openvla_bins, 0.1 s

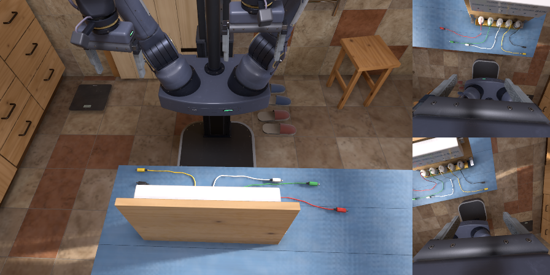R -213 -167 685, 2 59 81, -99 -11 11, 100. L 109 -199 666, 5 60 80, -100 -1 6, 110. Base. Camera 1707, -5 -57 -82

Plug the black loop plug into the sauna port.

127 144 142 126 137 148 140 145 135 135 122 127 129 255 128 128 128
